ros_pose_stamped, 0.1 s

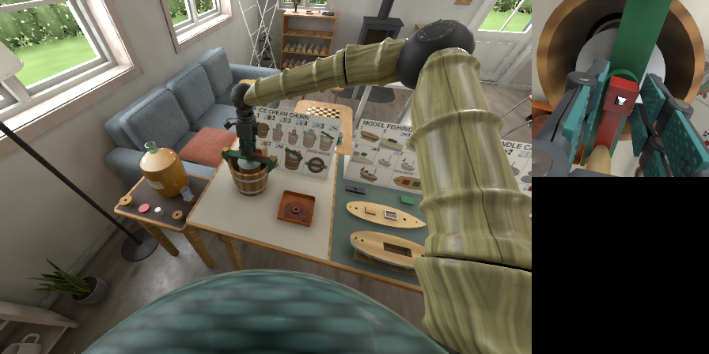R 760 86 987, 0 0 -100, 97 -25 0, 32. Base. Head 1 49. Camera 128 1 1539, 66 1 -75, 2 -100 0
pose: {position: {x: 0.7602, y: 0.0864, z: 0.9869}, orientation: {x: 0.790, y: 0.613, z: 0.002, w: 0.000}}
gripper: {position: 0.0315}
base: {forward: 0.0000, left: 0.0000, turn_left: 0.000}
head: {pan: 0.019, tilt: 0.854}

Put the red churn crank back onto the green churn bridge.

pose: {position: {x: 0.7603, y: 0.0866, z: 0.9868}, orientation: {x: 0.790, y: 0.613, z: 0.001, w: 0.001}}
gripper: {position: 0.0461}
